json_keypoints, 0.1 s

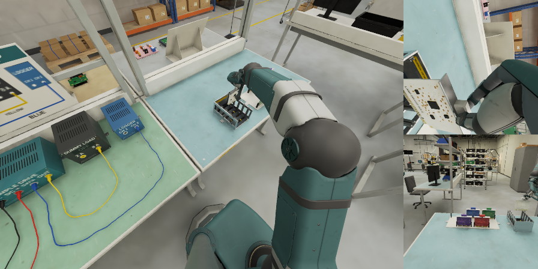R 505 581 241, 57 1 -82, -2 100 0, 0, tips 15 37 124, 16 57 125, 7 44 63. Base. Head 52 58. Camera -17 228 716, 33 42 -85, 79 -62 0
{"arm": {"points": [435.6, 579.9, 339.1, 504.8, 571.4, 240.9, 504.4, 591.4, 241.0], "thumb": [15.2, 36.6, 123.9], "index": [15.9, 57.2, 124.8], "middle": [6.6, 44.1, 62.8]}, "base": [0.0, 0.0, 0.000], "head": [0.906, 1.011]}

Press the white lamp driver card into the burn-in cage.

{"arm": {"points": [435.6, 579.9, 339.4, 504.8, 571.3, 241.3, 504.5, 591.3, 241.3], "thumb": [18.3, 59.9, 113.8], "index": [20.7, 34.0, 114.0], "middle": [6.5, 44.1, 62.7]}, "base": [0.1, 0.0, 0.001], "head": [0.903, 1.011]}
